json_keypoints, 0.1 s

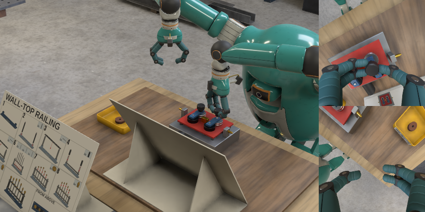R 416 -241 192, -2 0 -100, 79 -61 -1, 44, tips 0 -31 129, 12 30 131, -12 30 131. L 439 38 117, -1 1 -100, 35 94 1, 18, tips 0 20 129, 12 -15 131, -12 -15 130. Base. Camera 1591 1067 1082, -56 -65 -52, -76 65 1
{"right": {"points": [417.9, -241.5, 312.1, 390.8, -221.9, 192.6, 441.4, -260.5, 191.7], "thumb": [0.0, -30.9, 129.3], "index": [11.5, 29.7, 130.6], "middle": [-11.5, 30.0, 130.7]}, "left": {"points": [439.6, 36.6, 237.2, 445.5, 56.0, 117.4, 432.4, 20.6, 117.0], "thumb": [0.0, 20.0, 129.0], "index": [11.5, -15.2, 130.6], "middle": [-11.5, -14.6, 130.4]}, "base": [0.0, 0.0, 0.000]}

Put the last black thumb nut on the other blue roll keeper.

{"right": {"points": [417.8, -241.5, 312.1, 390.9, -222.1, 192.5, 441.1, -260.4, 191.7], "index": [11.5, 30.1, 130.9], "middle": [-11.5, 29.9, 130.8]}, "left": {"points": [439.1, 35.8, 235.2, 442.4, 48.3, 115.3, 434.4, 26.7, 115.1], "thumb": [0.0, 12.7, 125.7], "index": [11.5, -9.2, 128.0], "middle": [-11.5, -8.5, 127.5]}}
